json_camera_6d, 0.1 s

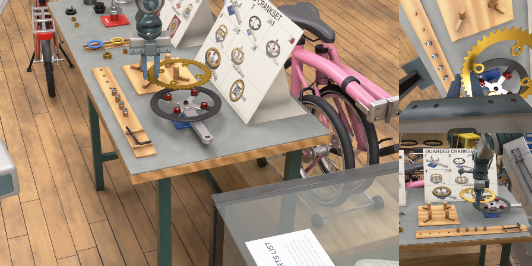R -136 -165 1858, -1 84 54, 99 -6 10, 20. Base. Camera 985, 1 -84 -54
{"arm": {"position": [-0.136, -0.165, 1.858], "rotation": [-0.117, -0.541, 0.833, 0.993, -0.057, 0.103], "gripper": 0.020}, "base": [0.000, 0.000, 0.000]}

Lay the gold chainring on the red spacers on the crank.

{"arm": {"position": [-0.123, -0.141, 1.825], "rotation": [0.013, -0.543, 0.840, 1.000, 0.014, -0.007], "gripper": 0.000}, "base": [0.000, 0.000, 0.000]}
